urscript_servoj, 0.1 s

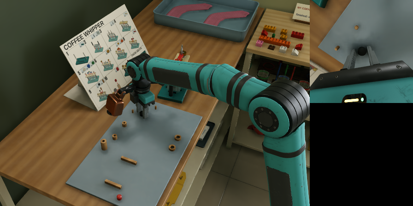R joints 42 15 96 0 69 -83, 605 -482 20, 0 0 -100, -66 75 0, 34. Camera 458 527 980, 7 -74 -67, -100 -10 1
servoj([0.7258, 0.2597, 1.6800, 0.0006, 1.2004, -1.4416])
rq_move(176)

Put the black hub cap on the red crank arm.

servoj([0.7250, 0.2605, 1.6784, 0.0006, 1.2024, -1.4408])
rq_move(255)
